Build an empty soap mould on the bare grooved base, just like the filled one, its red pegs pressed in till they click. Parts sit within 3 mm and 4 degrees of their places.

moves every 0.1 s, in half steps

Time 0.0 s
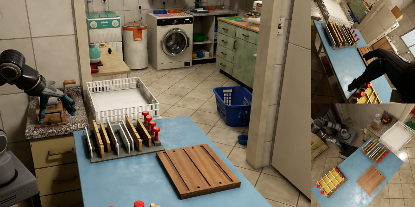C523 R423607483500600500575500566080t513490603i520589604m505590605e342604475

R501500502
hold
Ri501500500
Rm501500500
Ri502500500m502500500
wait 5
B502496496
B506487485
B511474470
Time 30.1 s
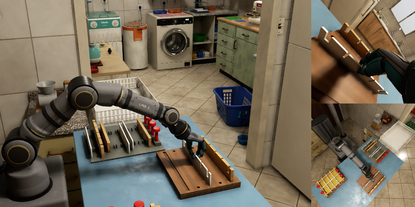C523 R536671526503600495596498527004t512532605i520549605m505549605e443593493

Rt500497500i500503500m500503500
Rt500490500i500508500m500508500
hold
Ri500505500m500504500
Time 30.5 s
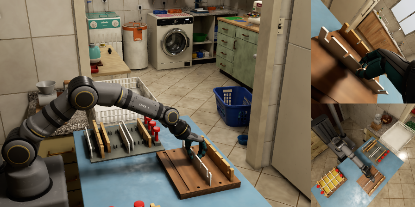C523 R536671526503600495596498527020t512524605i520556605m505556605e443593493

Rm500501500
hold
hold
R498480501
R496446505
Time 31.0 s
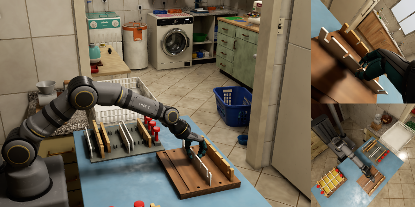C523 R536670526503600495596498527022t512522605i520556605m505556605e443593493

R483428523
R458436549499500498500e464462512
R435464575e455462530
R421484586497498499500
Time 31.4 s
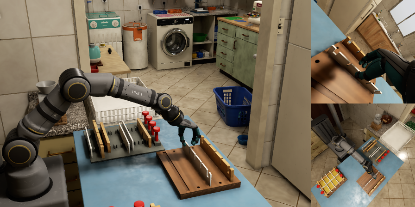C523 R528660535504600495596497527022t512522605i520556605m505556605e437587495

R415494587497498499500
R410498583495498498500
R406500579
R402500576495500498500
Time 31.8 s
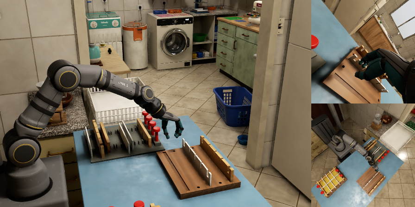C523 R513660549506600493596497529022t512522605i520556605m505556605e427581503

R399500573
R397500570496500497500
R392500566497500499500
R388498561496500497500
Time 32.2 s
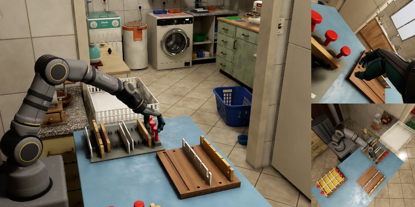C523 R495660561507599491596496529022t512522605i520556605m505556605e417578508

R384498559496500500500
R379500554495498498500
R377500551
R374500548497498499500
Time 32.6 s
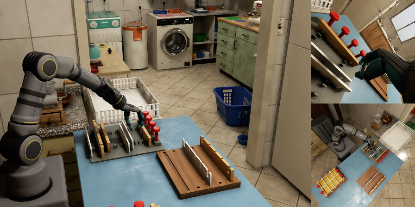C523 R473660570508599489595495529022t512522605i520556605m505556605e408575509

R382500542497500499500
R400500532
R420500524497500499500
R431500518
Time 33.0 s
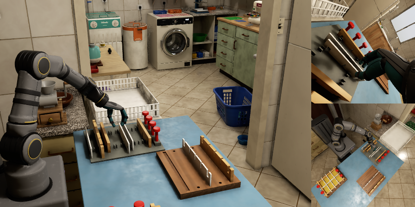C523 R456660575509599487595495530022t512522605i520556605m505556605e402574509

R432502517496500500500
R431502516
R431504516
R430506514
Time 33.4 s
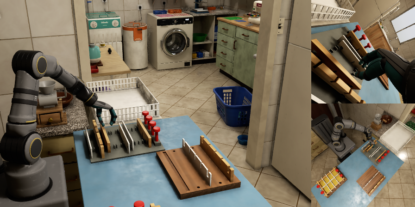C523 R444661578510598486595495529022t512522605i520556605m505556605e400574509

R434516512497498499500
R440532511
R455536508
R475526504
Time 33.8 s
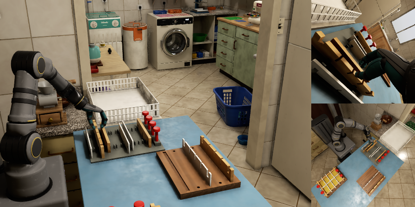C523 R434666580510598484595495530022t512522605i520556605m505556605e397575512

hold
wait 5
R504498498
hold
hold
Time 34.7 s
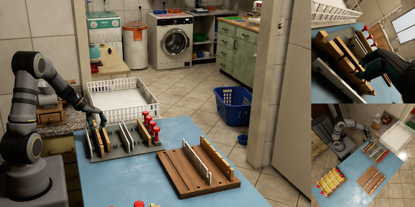C523 R434666580510598484595495530022t512522605i520556605m505556605e397575513

R503516496
R502532495503500501500
R501540493
R499534494
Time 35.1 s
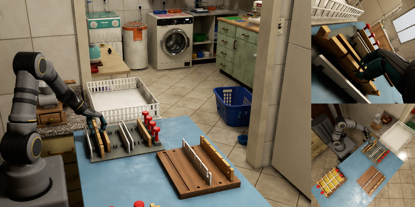C523 R434671580510598485595495530022t512522605i520556605m505556605e397576515

R500520496
R501510497
hold
hold
Rt501505499i500497500m500498500
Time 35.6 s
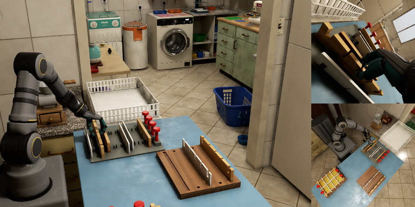C523 R434673579510598485595495530022t512522605i520556605m505556605e397577516

Rt501507499i500495500m500495500
hold
Rt500504500i500495500m500495500
Rt500503500i500495500m500495500
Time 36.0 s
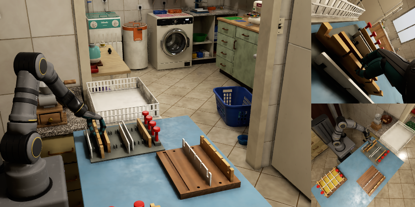C523 R434673579510598485595495530010t513528604i520551605m505551605e397577516

Rt500503500i500495500m500495500
Rt500501500i500499500m500499500
Rt500504499i500499499m500500499
R501498497
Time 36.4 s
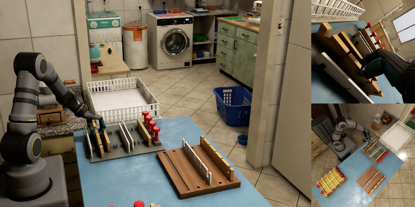C523 R434673579510598486595495530009t513528605i520550606m505550605e397577516

R501484497t500506498i500497499m500497499
R502466499
R502436499
R505412497
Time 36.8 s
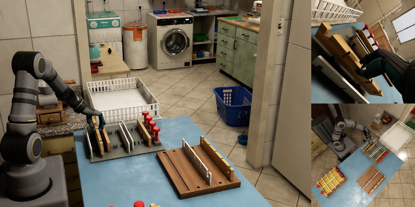C523 R434667579510598486595495530008t513529604i521549605m505550606e397575513

R520396494
R541396492
R576420485497502499500
R605446477
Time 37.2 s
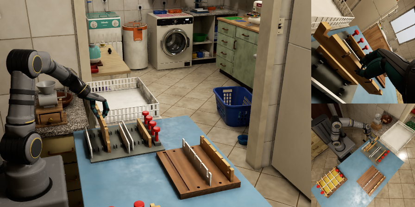C523 R441651578510598485595495530008t513529604i521549605m506550606e397572505

R623474467
R629486462497500499500
R626496456
R621498450497500499500
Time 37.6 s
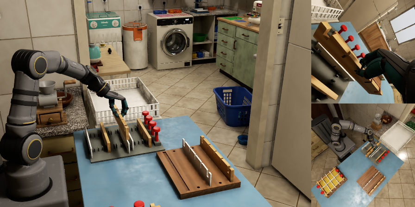C523 R463649572510598483595495530008t513529604i521549605m506550606e402572504

R617500443
R611498440499500498500
R607498433498500496500t501505499i499497499
R601500429496500497500
